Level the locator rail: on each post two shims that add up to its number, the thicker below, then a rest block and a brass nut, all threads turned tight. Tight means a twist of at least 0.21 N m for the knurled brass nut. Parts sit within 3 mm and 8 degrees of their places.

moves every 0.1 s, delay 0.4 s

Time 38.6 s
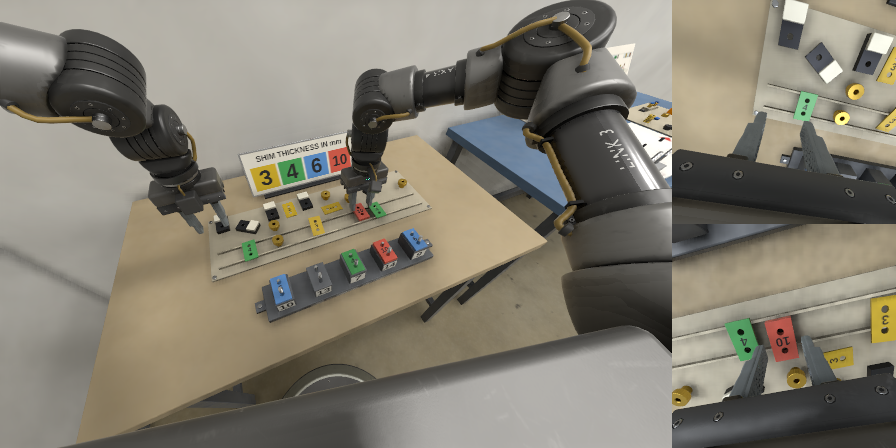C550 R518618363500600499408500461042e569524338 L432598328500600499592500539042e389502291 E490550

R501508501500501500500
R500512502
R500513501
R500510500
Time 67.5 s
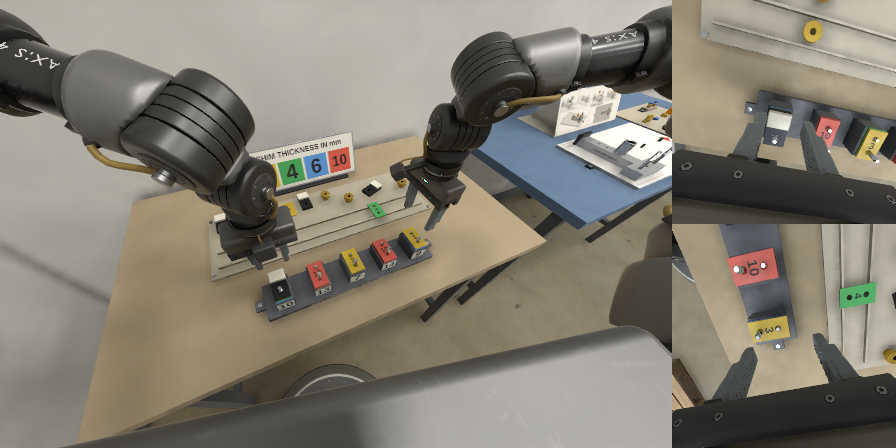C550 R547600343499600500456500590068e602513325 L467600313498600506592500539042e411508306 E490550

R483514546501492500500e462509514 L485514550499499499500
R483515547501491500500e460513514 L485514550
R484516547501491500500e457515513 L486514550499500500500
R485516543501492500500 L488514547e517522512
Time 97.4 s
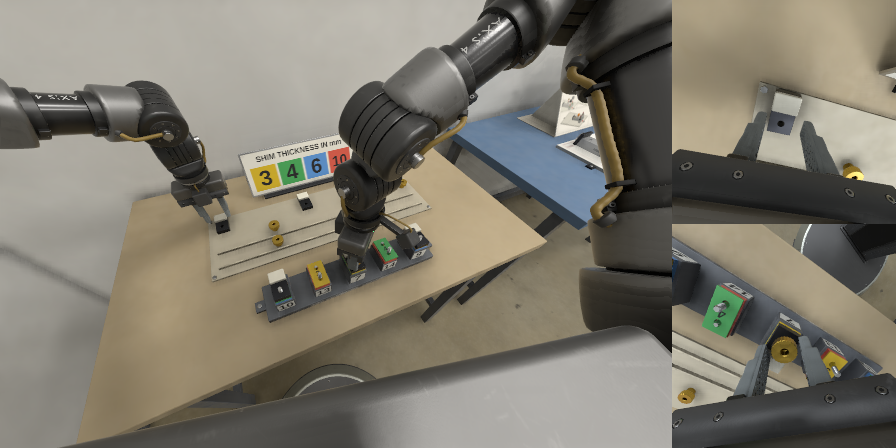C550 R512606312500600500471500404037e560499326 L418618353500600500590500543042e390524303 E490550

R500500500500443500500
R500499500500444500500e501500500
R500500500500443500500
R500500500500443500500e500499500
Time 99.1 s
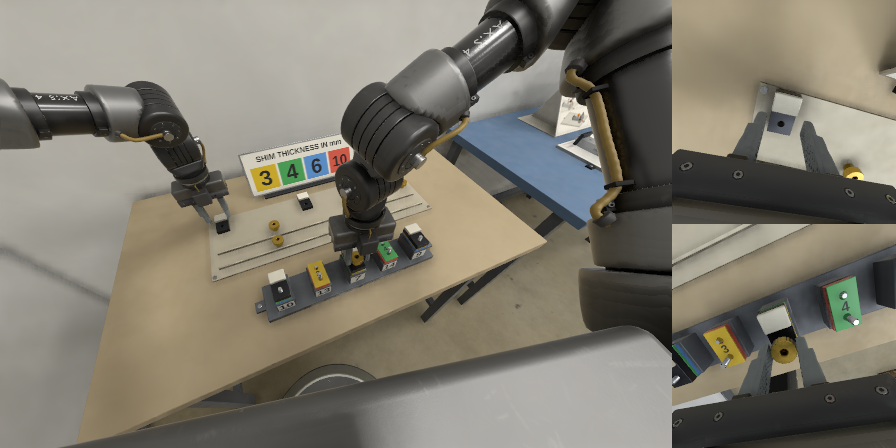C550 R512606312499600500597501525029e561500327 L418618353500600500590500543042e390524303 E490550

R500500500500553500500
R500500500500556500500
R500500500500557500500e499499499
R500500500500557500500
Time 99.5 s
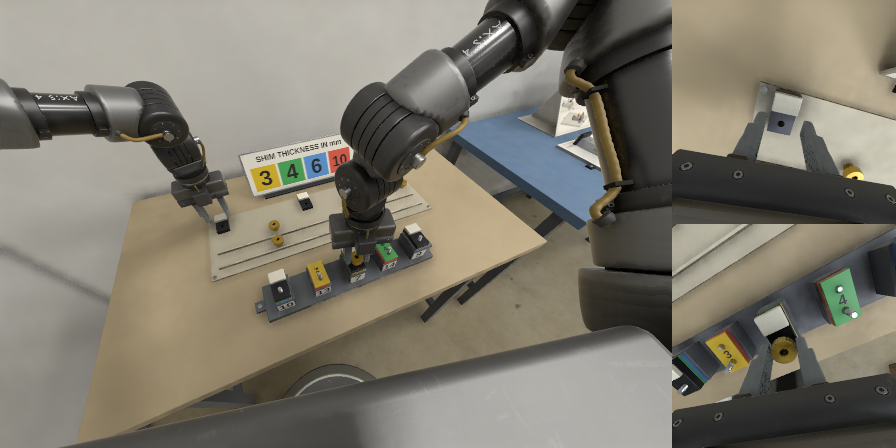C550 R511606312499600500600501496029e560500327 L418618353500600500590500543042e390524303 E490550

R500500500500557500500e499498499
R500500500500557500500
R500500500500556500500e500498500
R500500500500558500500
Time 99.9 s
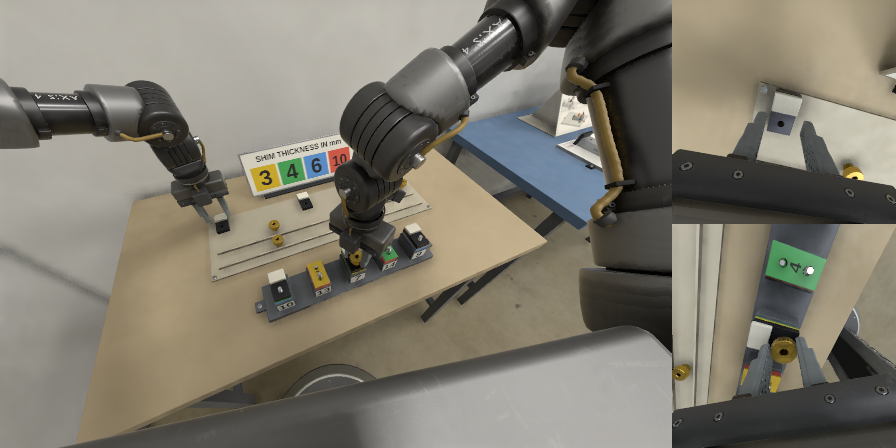C550 R511605312500600500565500424029e560499326 L418618353500600500590500543042e390524303 E490550

R500500500500558500500e500499500
R500500500500557500500
R500500500500556500500e500498499
R500500500500557500500
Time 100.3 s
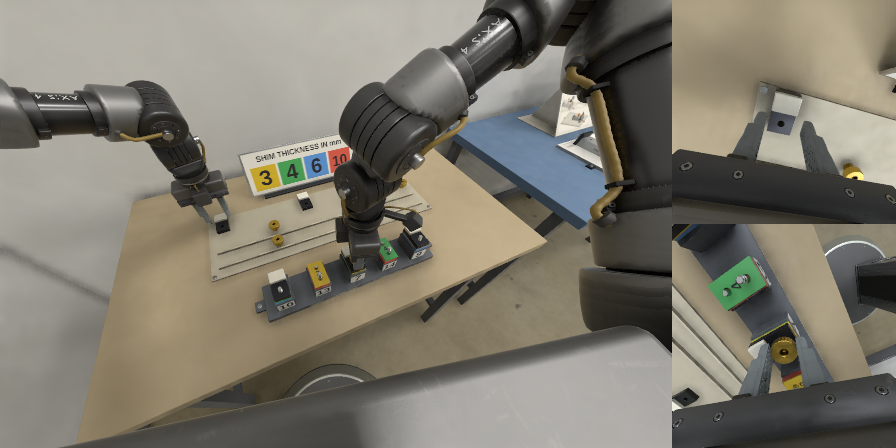C550 R511606312500600500487500401029e559499326 L418618353500600500590500543042e390524303 E490550

R500500500500557500500
R500500500500557500500e500499499
R500500500500556500500
R500500500500557500500e500498499
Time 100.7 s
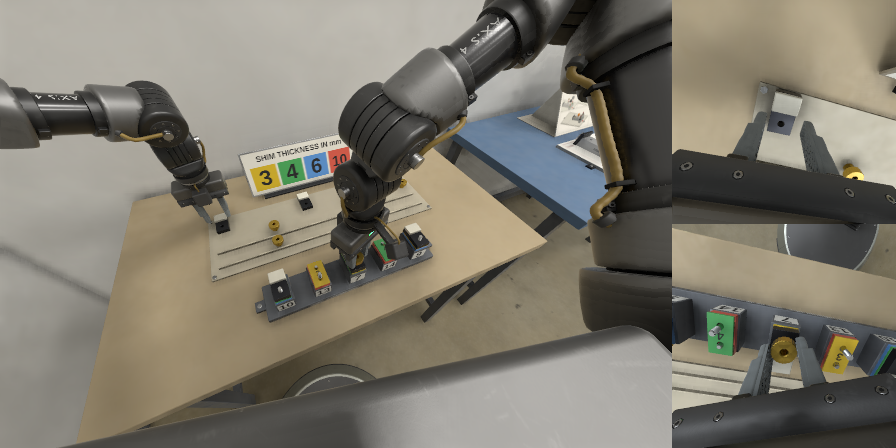C550 R511606312500600500424500434029e559499326 L418618353500600500590500543042e390524303 E490550

R500500500500557500500
R500500500500557500500
R500500500500557500500e500499500
R500500500500557500500
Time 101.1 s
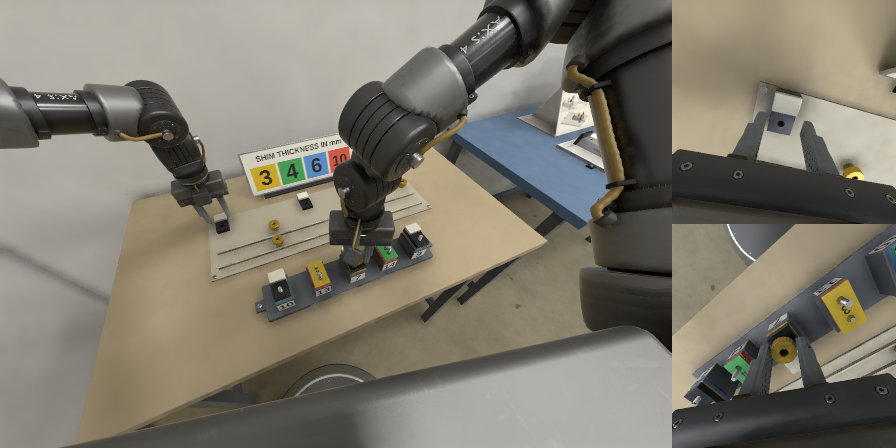C550 R511606312500600500403500523029e559499326 L418618353500600500590500543042e390524303 E490550

R500500500500557500500
R500500500500558500500e500499499
R500500500500557500500
R500500500500555500500
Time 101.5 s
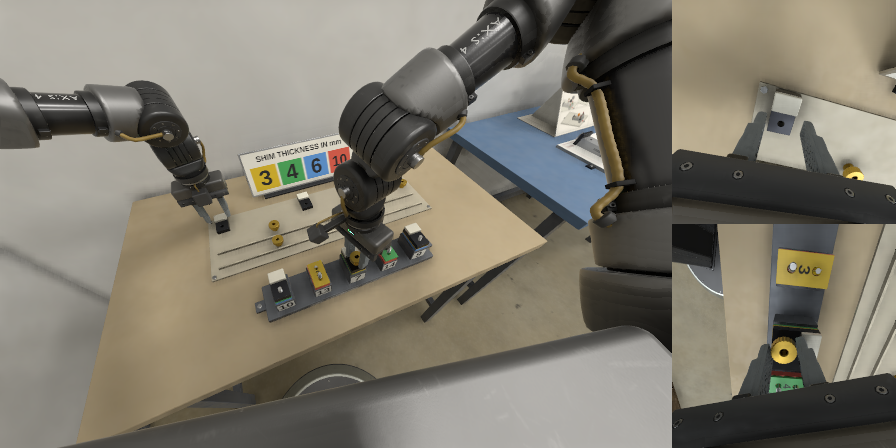C550 R511606312500600500451500587029e559499326 L418618353500600500590500543042e390524303 E490550

R500500500500538500500
R500500500500517500500
hold
hold
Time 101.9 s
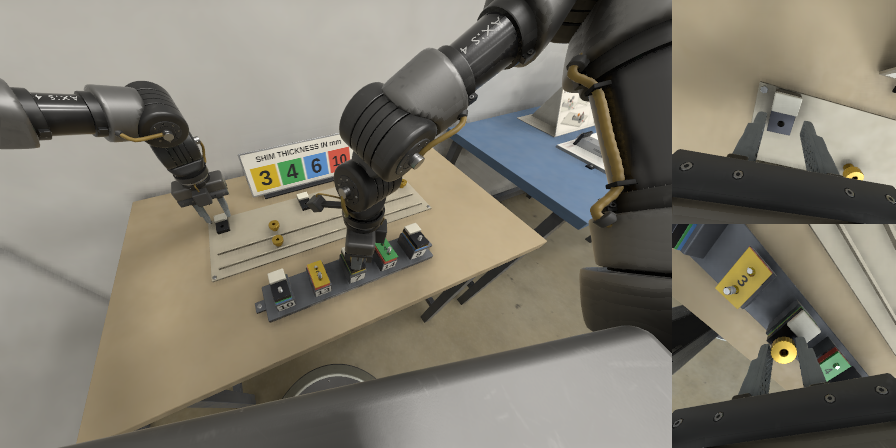C550 R511606312500600500531500595029e560499326 L418618353500600500590500543042e390524303 E490550

R500500500500500500510
R500500500500500500508e498497498
hold
hold
R500500500500498500500
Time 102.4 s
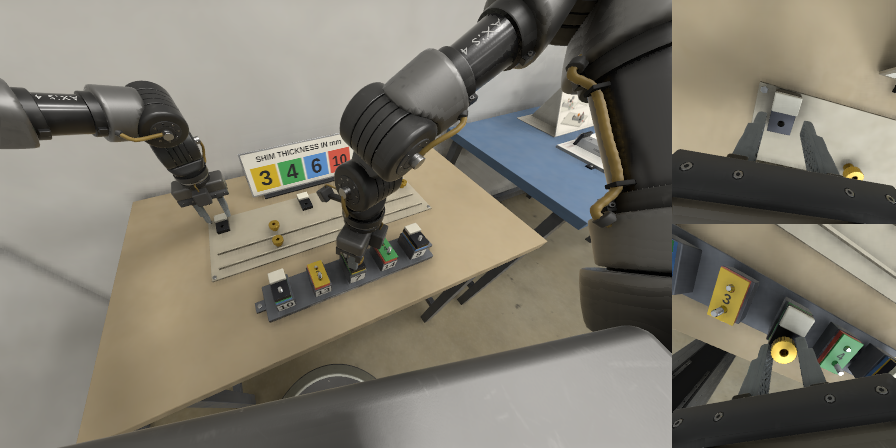C550 R511606312500600500545501589029e560499326 L418618353500600500590500543042e390524303 E490550

R501500500500481500500
R501500500500459500500
R500500499500446500500e499499499
R500500499500443500500
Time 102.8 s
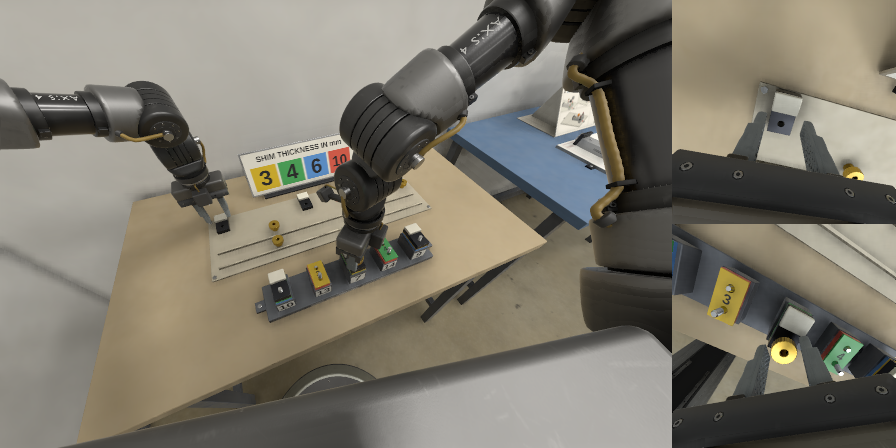C550 R511606312500600500545500589037e559498326 L418618353500600500590500543042e390524303 E490550

R500499500501444500500
R500499500500443500500e499500500
R500500500500443500500
R500500500500443500500
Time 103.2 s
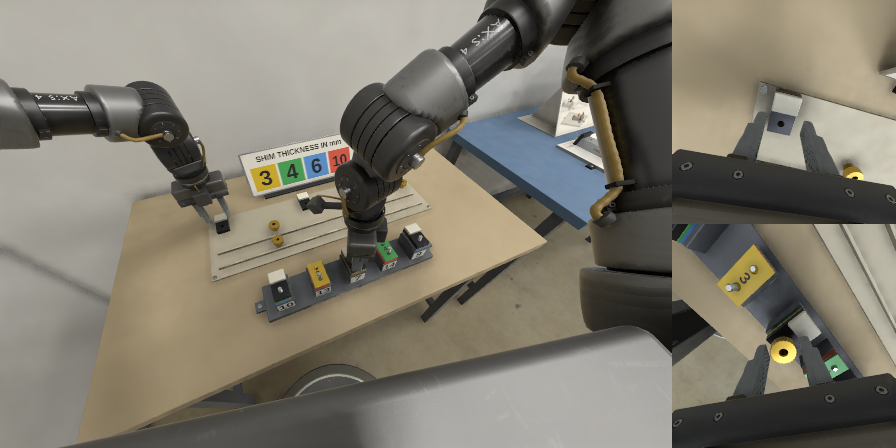C550 R511606312500600499486501599037e559499326 L418618353500600500590500543042e390524303 E490550

R500500500500444500500e499500499
R500500500500444500500
R500500500500443500500
R500500500500443500500e500500500
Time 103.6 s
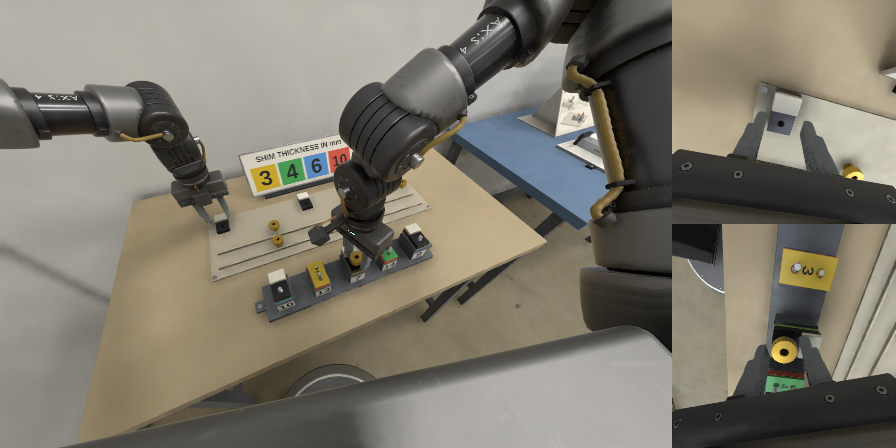C550 R511606312500600500417500556037e559499326 L418618353500600500590500543042e390524303 E490550

R500500500500443500500
R500500500500443501500
R500500500500443501500e501500500
R500500500500443500500
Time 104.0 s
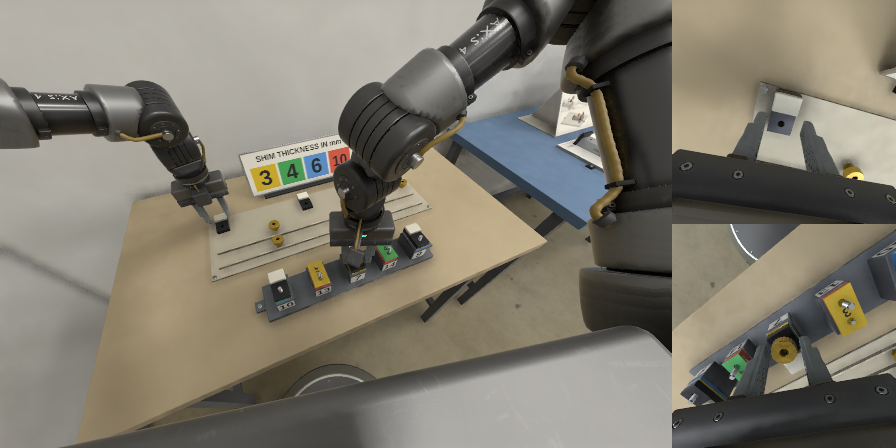C550 R512606312501600500403500477037e559499326 L418618353500600500590500543042e390524303 E490550

R500499499501443500500
R500500499500443500500e501500500
R501500500500443500500
R500500500500443500500
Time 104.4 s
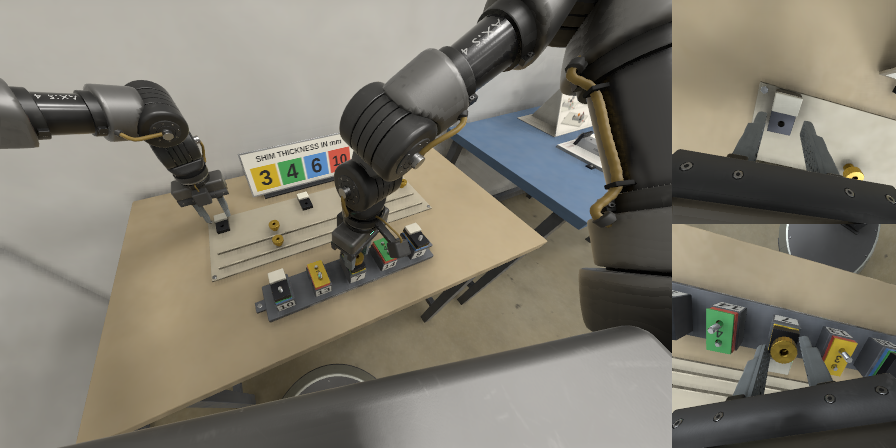C550 R511606312500600500452500412037e559499326 L418618353500600500590500543042e390524303 E490550

R500500500500443500500e500500501
R500500500500443500500
R500500500500443500500
R500500500500443500500e501500500
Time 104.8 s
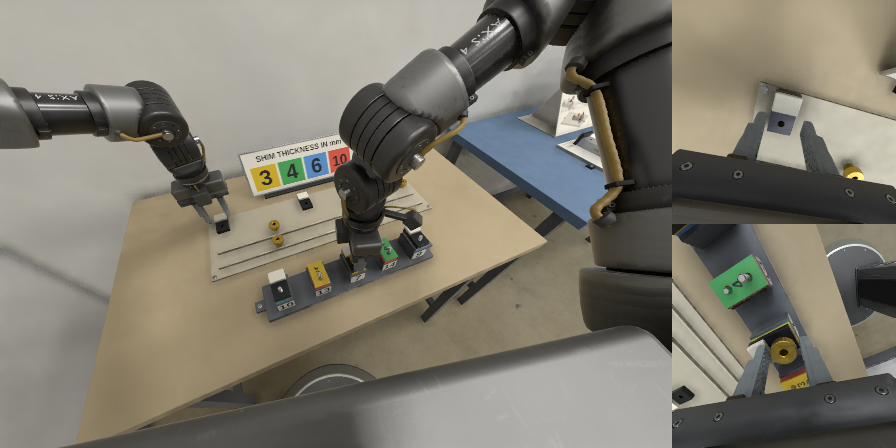C550 R512606312500600500533500406037e560500327 L418618353500600500590500543042e390524303 E490550

R500500500500444500500
R500500500500445500500
R500500499500461500500
hold
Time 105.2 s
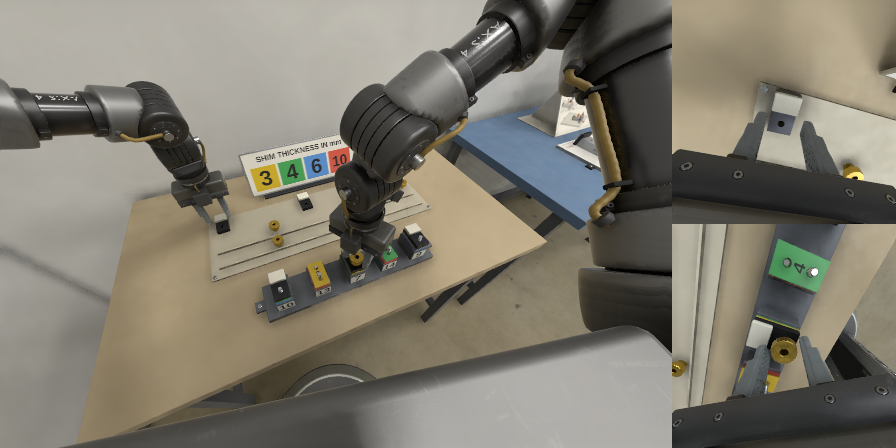C550 R512606312500600500592500461037e560500327 L418618353500600500590500543042e390524303 E490550

R500500500500497500500
hold
hold
R500500500500500500463
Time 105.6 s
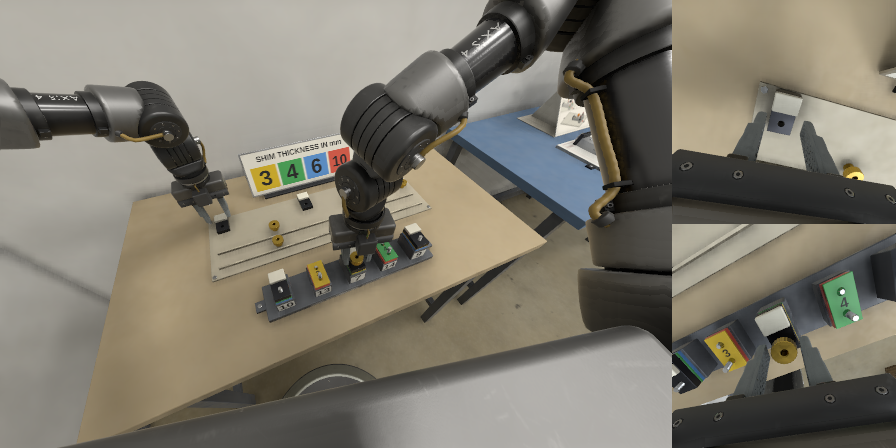C550 R511606312499600500597501525037e561501327 L418618353500600500590500543042e390524303 E490550

hold
hold
hold
R500499499500502500500
R500499499500519500500e498496497
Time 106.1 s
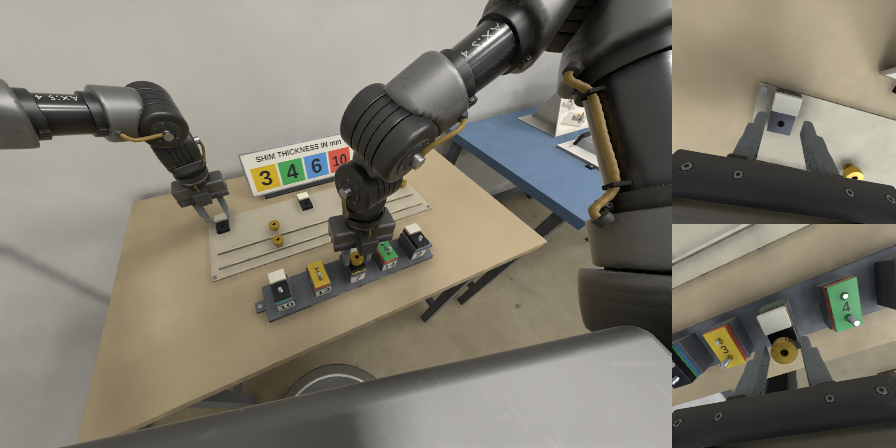C550 R511606312499600500597501526034e561501327 L418618353500600500590500543042e390524303 E490550

R500499499500541500500
R500499499500553500500
R500499499500556500500e499499499
R500499499500556500500
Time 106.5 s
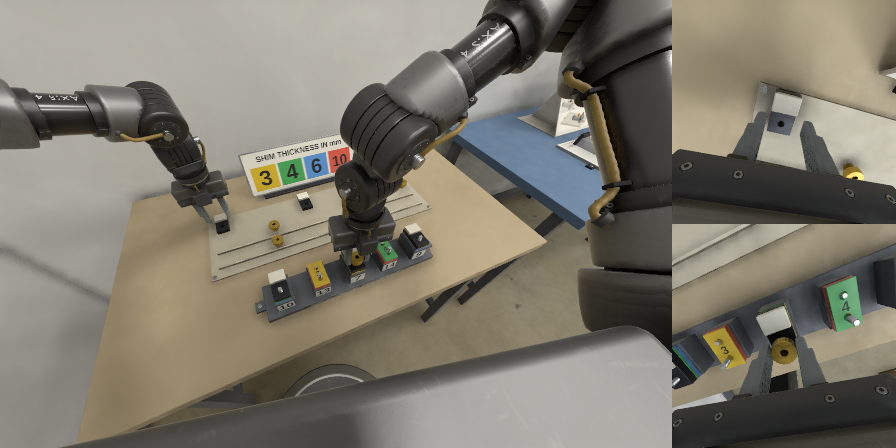C551 R511606312499600500599501515029e560500327 L418618353500600500590500543042e390524303 E490550

R500499500500557500500e499498499
R500499500500558500500
R500499500500557500500e499498499
R500499500500557500500
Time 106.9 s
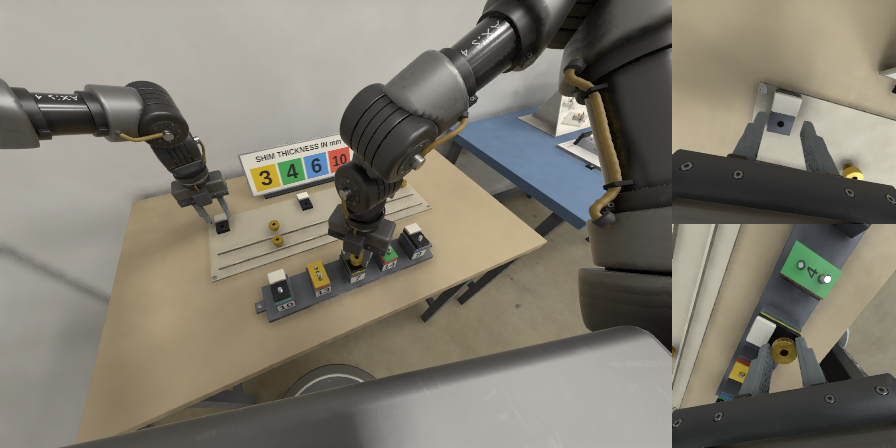C551 R511606312500600500580501440029e560500327 L418618353500600500590500543042e390524303 E490550

R500500500500556500500e500499499
R500500500500556500500
R500500500500557500500e500498499
R500500500500557500500
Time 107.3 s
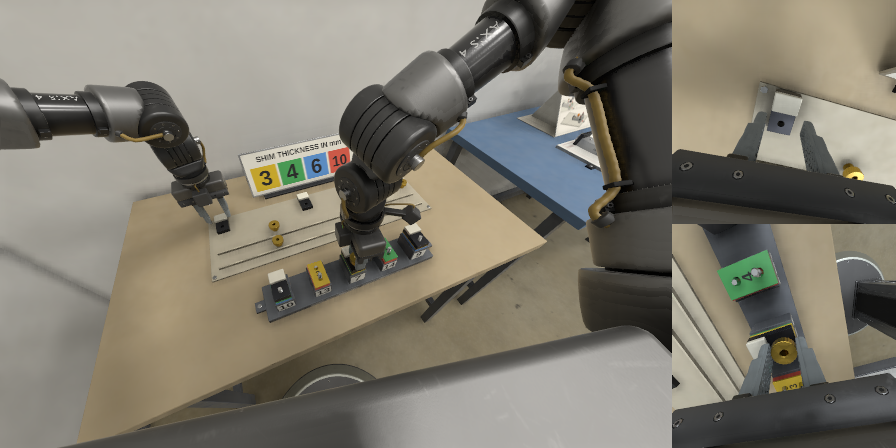C550 R512606312500600500508500400029e559500327 L418618353500600500590500543042e390524303 E490550

R500500500500557500500
R500499500500557500500e500499499
R500499500500557500500
R500499500500557500500e500498499
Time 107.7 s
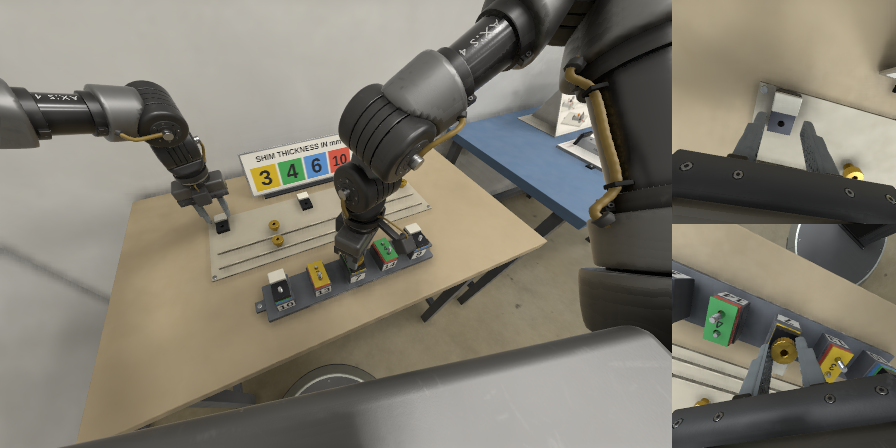C550 R512606312500600500431500427029e559499326 L418618353500600500590500543042e390524303 E490550

R500499500500557500500
R500499500500557500500e500498499
R500499500500556500500
R500499500500557500500
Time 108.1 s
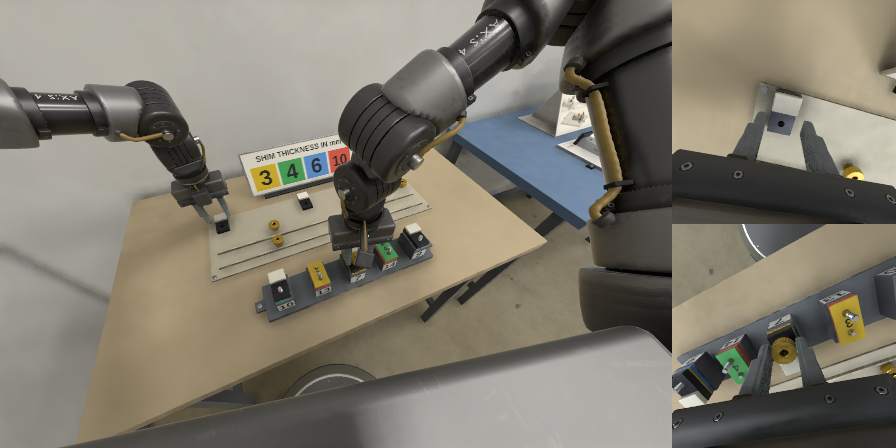C550 R512606312500600500400500502029e559499326 L418618353500600500590500543042e390524303 E490550

R501499500500557500500e500498498
R501500500500556500500
R501500500500557500500
R501500500500558500500e499499499
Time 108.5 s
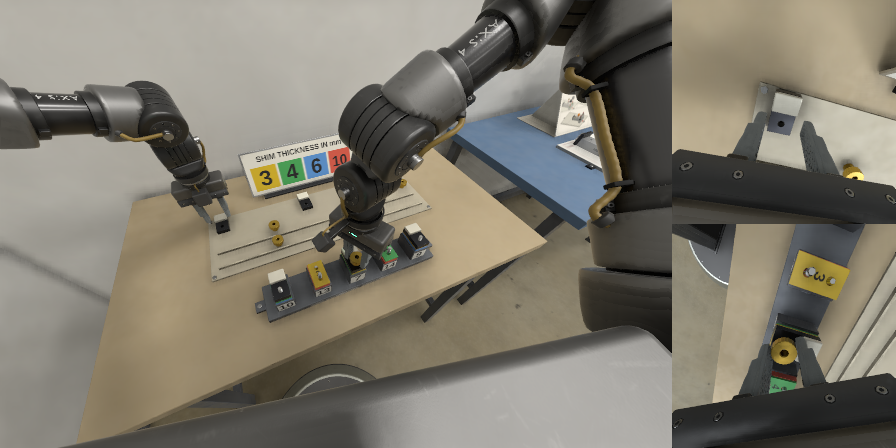C550 R511606312500600499435500576029e559499326 L418618353500600500590500543042e390524303 E490550

R501500500500555500500
R501500500500537499500
R501499500500516499500
hold
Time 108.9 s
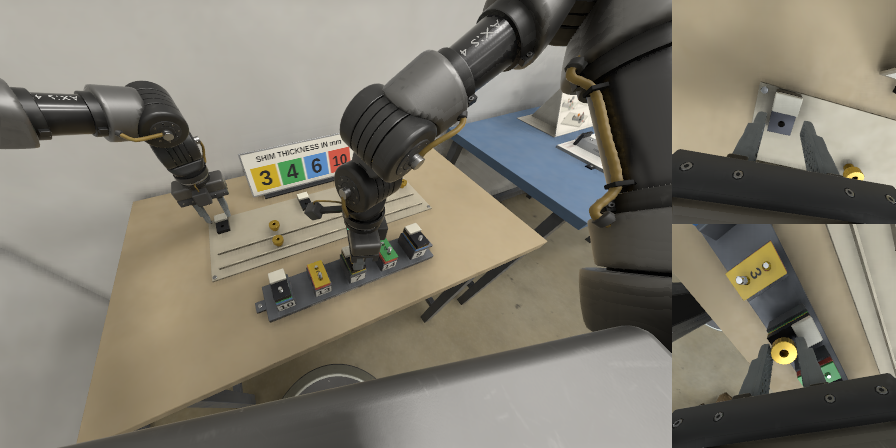C550 R511606312500600500512500599029e559499326 L418618353500600500590500543042e390524303 E490550

hold
R501499500500500500510
R501499500500500500508
hold
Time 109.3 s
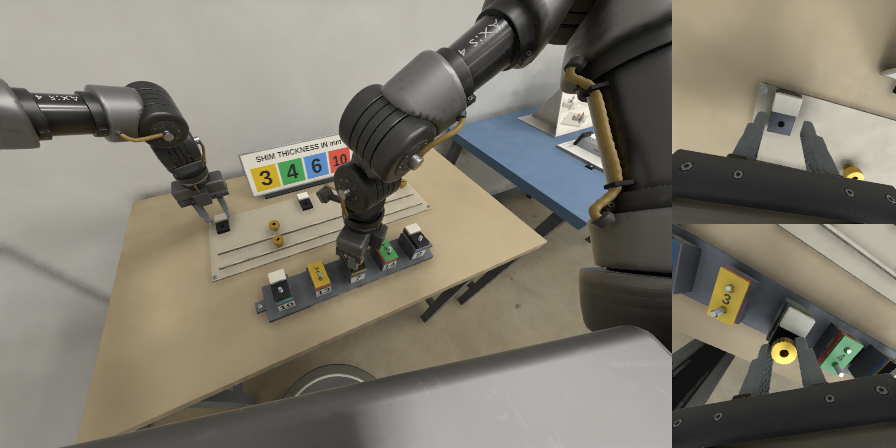C550 R511606312500600500544500590029e559499326 L418618353500600500590500543042e390524303 E490550

hold
R499500499500499500500
R499500500500481500500
R500500500500459500500e499500499
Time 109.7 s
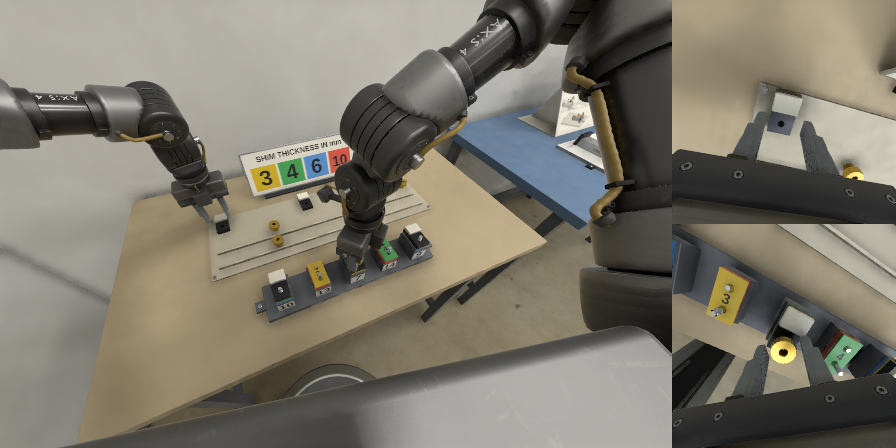C550 R512606312500600499544500590037e559499326 L418618353500600500590500543042e390524303 E490550

R501500500500447500500
R500500500500444500500
R500500500500443500500e499500500
R500500500500443500500
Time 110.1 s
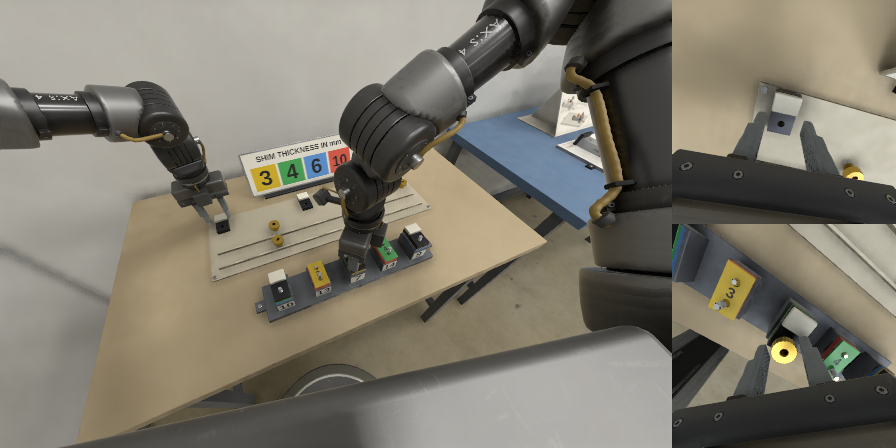C550 R511606312500600499526501596037e559499326 L418618353500600500590500543042e390524303 E490550

R500500499500443500500
R500500499500443500500e500499500
R500500500500443501500
R500500500500443501500e500499499
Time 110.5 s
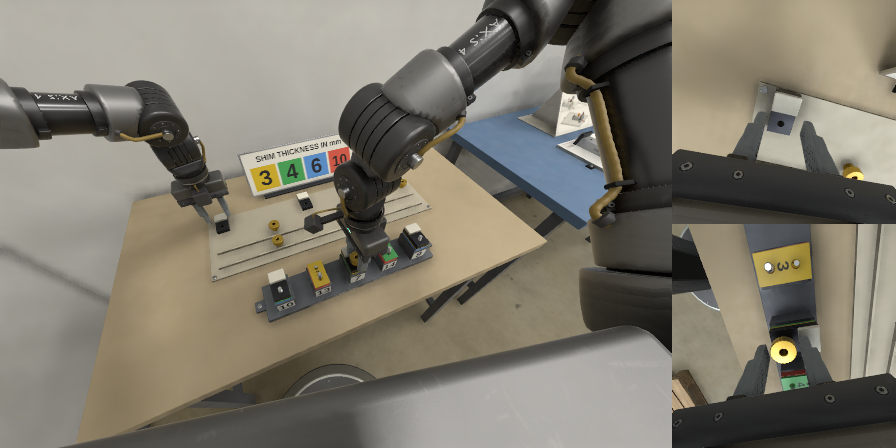C550 R512606312500600500439501579037e559499326 L418618353500600500590500543042e390524303 E490550

R500500500500443500500
R500500500501443500500
R500500500500444500500e500500500
R500500500500443500500
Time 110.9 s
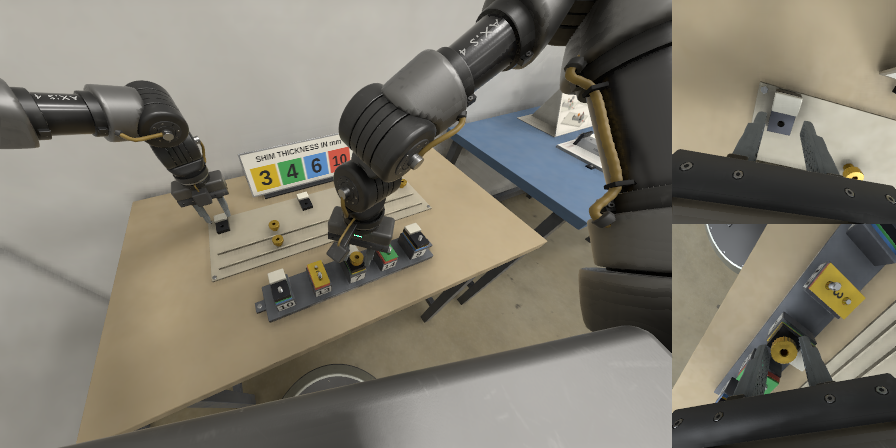C550 R511606312500600500400500508037e560499326 L418618353500600500590500543042e390524303 E490550

R500499500500443500500
R500499500500444500500e501500500
R500500500500443500500
R500500500500443500500
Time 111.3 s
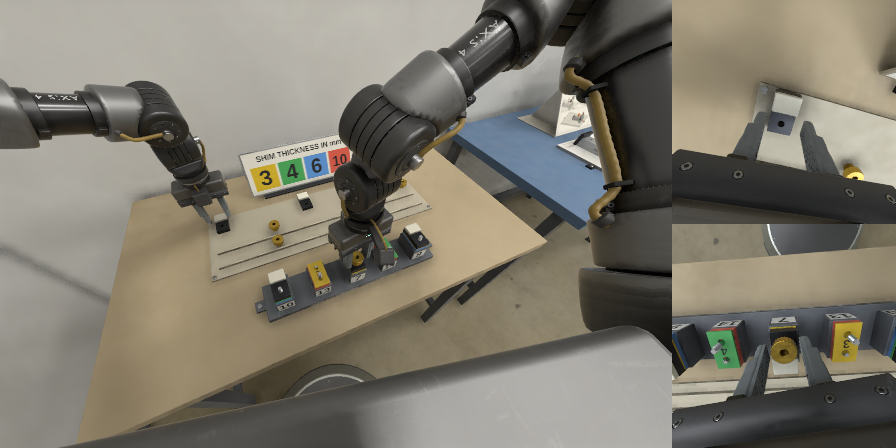C550 R511606312500600500428500431037e559499326 L418618353500600500590500543042e390524303 E490550

R500500500500443500500e501500500
R501500500500443500500
R500500499500444500500
R500500499500444500500e500500500
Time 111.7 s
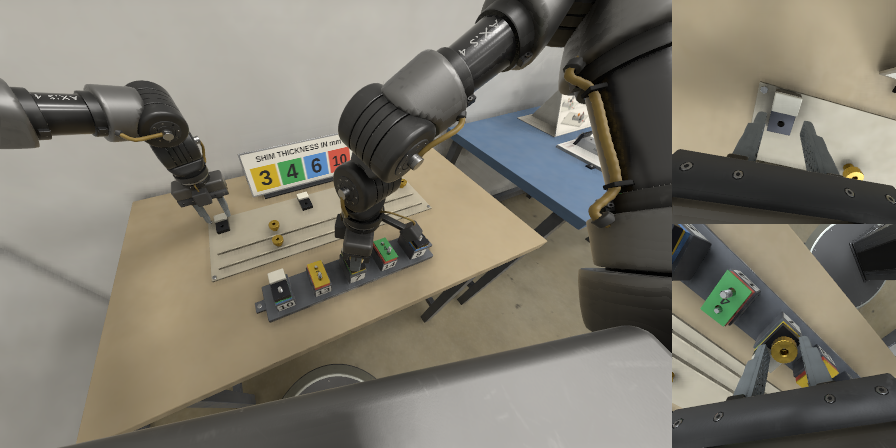C550 R511606312500600500492500400037e559500327 L418618353500600500590500543042e390524303 E490550

R500500500500443500500
R500500500500443500500e500499500
R500500500500443500500
R500500500500445500500
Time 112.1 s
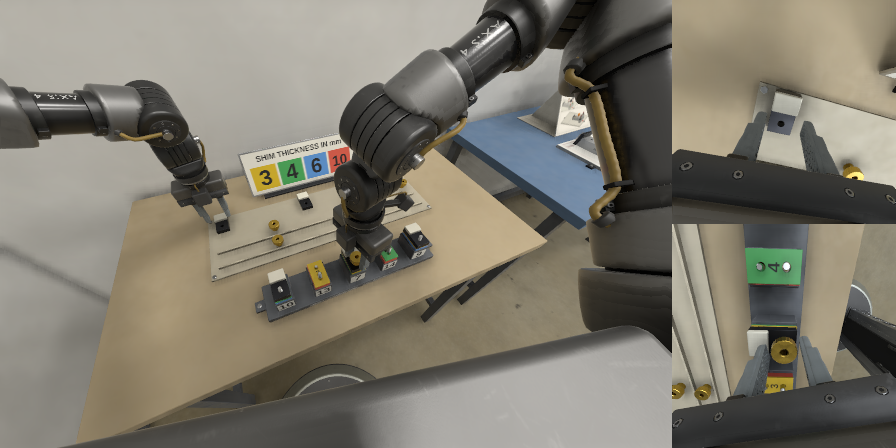C550 R511606312500600500576500434037e560500327 L418618353500600500590500543042e390524303 E490550

R500500500500462500500
R500500500500484500500
hold
hold
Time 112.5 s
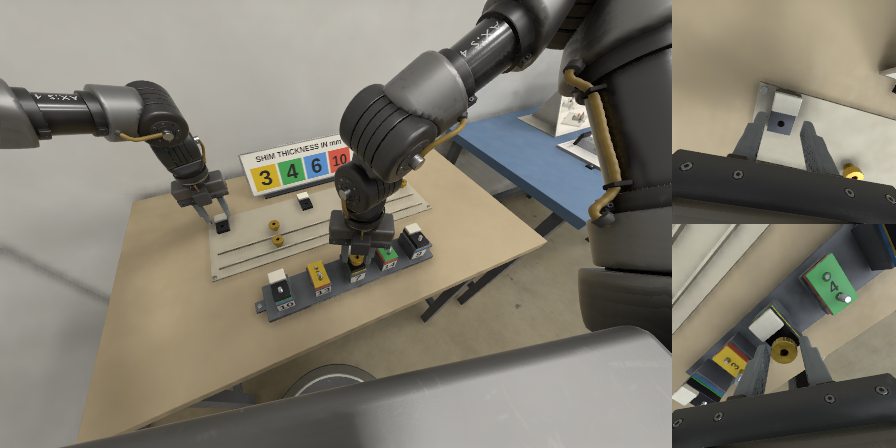C550 R511606312500600500599500512037e560501327 L418618353500600500590500543042e390524303 E490550

R500500499500501500463
hold
hold
hold
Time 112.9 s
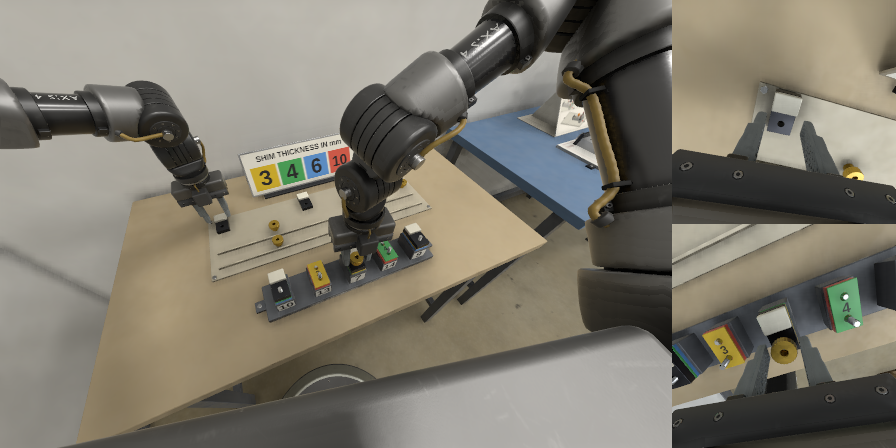C550 R511606312500600500597500526037e560501327 L418618353500600500590500543042e390524303 E490550

R500500500500501500500
R500500500500519500500e499497498
R500500500500541500500
R500500500500553500500
R500500500500557500500e499498499
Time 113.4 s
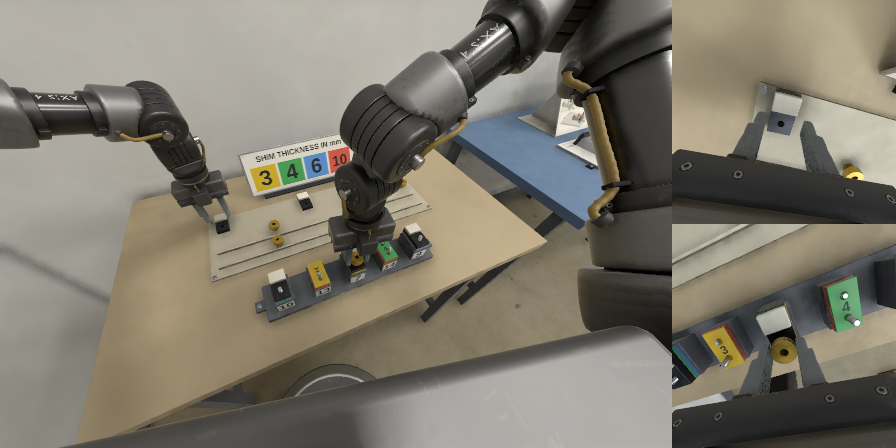C550 R511606312500600500597500525029e560501327 L418618353500600500590500543042e390524303 E490550

R500500500500557500500
R500500500500557500500
R500500500500557500500e500499500
R500500500500557500500
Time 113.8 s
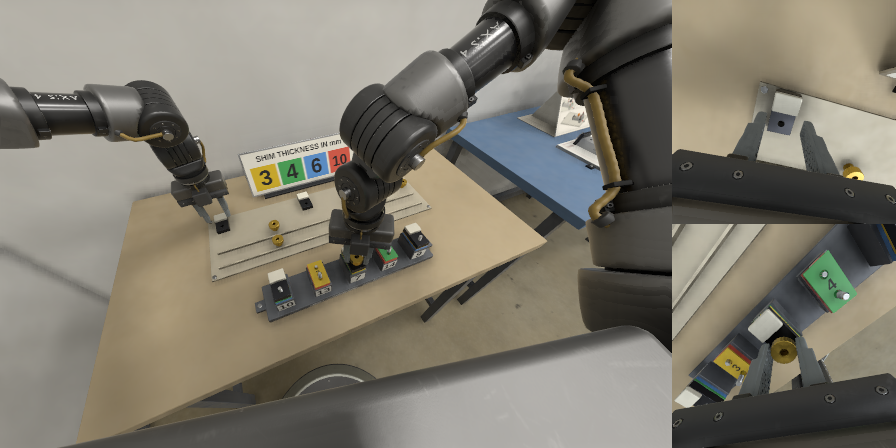C550 R511606312500600500594500467029e560500327 L418618353500600500590500543042e390524303 E490550

R500500500500557500500e499498499
R500500500500557500500
R500500500500558500500
R500500500500557500500e500498499
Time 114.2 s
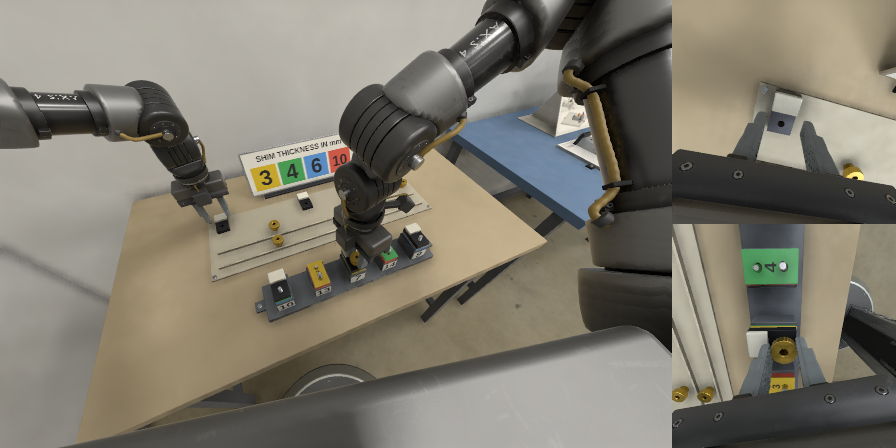C550 R511606312500600500548500412029e560500327 L418618353500600500590500543042e390524303 E490550

R500500500500557500500
R500500500500556500500
R500500500500557500500e499498499
R500500500500558500500
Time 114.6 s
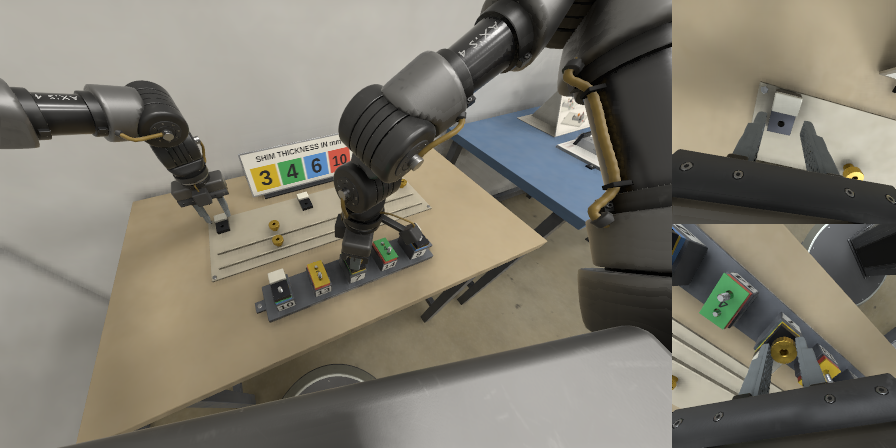C550 R511606312500600500457500410029e559500327 L418618353500600500590500543042e390524303 E490550

R500500500500558500500
R500500500500556500500e499499499
R500500500500556500500
R500500500500557500500
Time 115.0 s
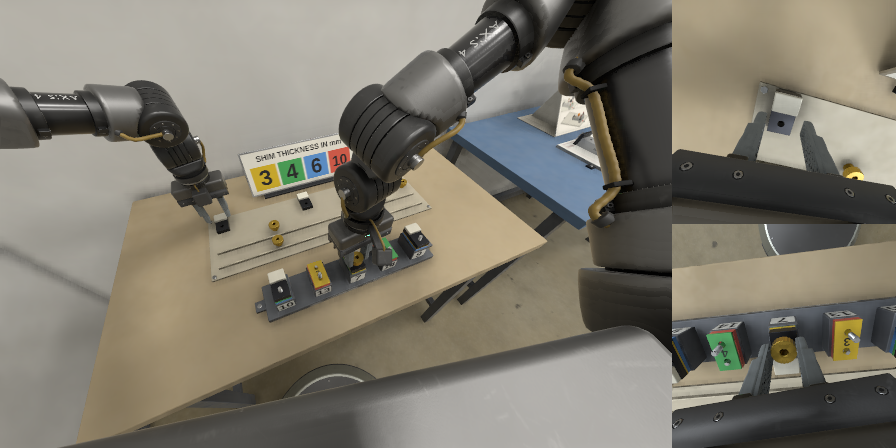C550 R511606312500600500408500461029e559499326 L418618353500600500590500543042e390524303 E490550

R500500500500557500500e499499499
R500500500500557500500
R500500500500557500500
R500500500500557500500e499499499
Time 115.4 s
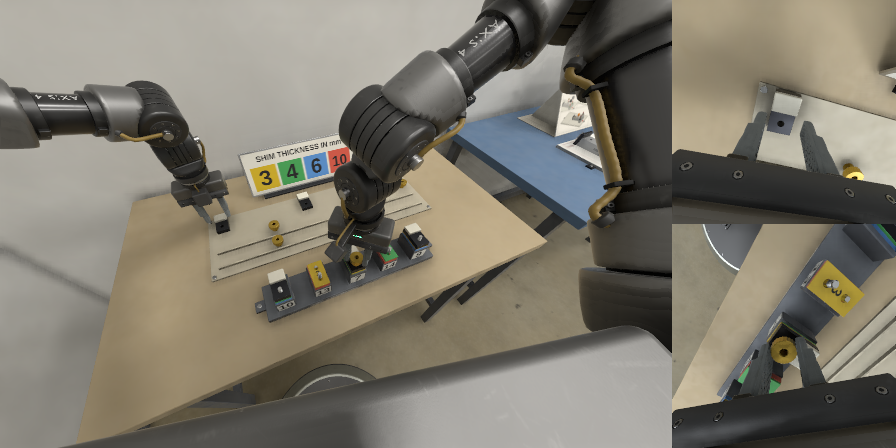C550 R511606312500600500414500551029e559500327 L418618353500600500590500543042e390524303 E490550

R500500500500556500500
R500500500500555500500
R500500500500538500500
R500500500500516500500
